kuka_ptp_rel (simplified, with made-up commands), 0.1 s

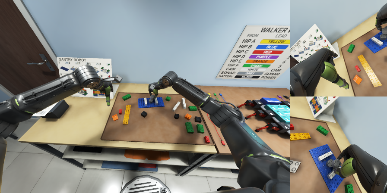R joints 62 31 -57 83 56 -66 15, 607 -124 72, 0 2 -100, 88 47 0, 15, tips 15 26 124, 15 66 125, 7 45 63, -10 42 57, -22 41 51. L joints 82 41 -75 108 54 -85 62, 534 141 165, 0 0 -100, -100 3 0, 71, tips 15 13 123, 15 -103 125, 6 -44 74, -10 -40 66, -21 -39 59. Torso joints 393. Base. Camera 106 -9 547, 72 -9 -68, -12 -99 0

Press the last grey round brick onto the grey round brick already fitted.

R: PTP_REL {A1 -0.31, A2 -0.44, A3 -0.20, A4 -0.14, A5 -0.55, A6 0.28, A7 0.34}
R: GRIP(0.5)
R: SET_ring({ring_x 0.1, ring_y 2.3, ring_z -0.7})
L: GRIP(70.5)
